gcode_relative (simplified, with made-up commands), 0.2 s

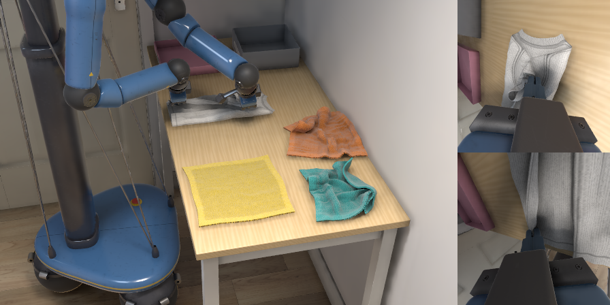R 267 29 27, -4 57 -82, 6 -82 -57, 4. L 497 -33 31, 9 58 -81, 10 -81 -57, 2. Base. Camera 213 -1710 1093, 11 80 -60, 99 -14 0

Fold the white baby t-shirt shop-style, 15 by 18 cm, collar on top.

T1 G91 G1 X-0.1 Y-1.9 Z2.5 A0.0 B0.0 C0.0 S23.6
T2 G91 G1 X0.6 Y-3.2 Z2.4 A0.0 B0.0 C0.0 S23.8
